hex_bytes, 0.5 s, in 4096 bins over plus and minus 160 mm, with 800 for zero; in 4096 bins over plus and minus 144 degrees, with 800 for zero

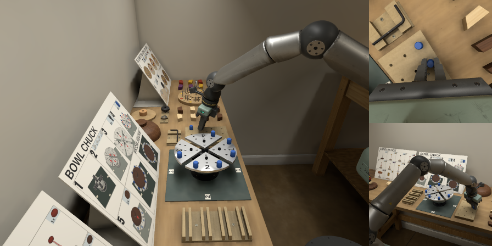R 63 524 881, -23 97 12, 47 0 88, 15. Base. Camera 556, -1 50 87, 100 2 0

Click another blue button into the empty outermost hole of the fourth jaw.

82D6215B38147FE7C8FFF800800800
